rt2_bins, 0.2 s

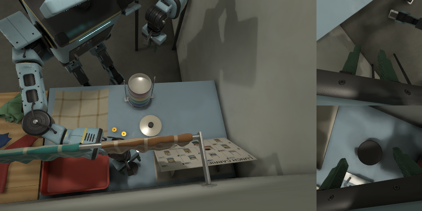R 683 -251 72, 34 0 -94, -4 -100 -2, 88. L 332 206 251, 0 0 -100, -99 -13 0, 34. Base. Camera 762 -284 1106, -20 32 -93, 69 72 10

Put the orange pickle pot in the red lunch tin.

0 130 128 121 128 128 126 58 128 128 128 128 128 128 176 128 128 128
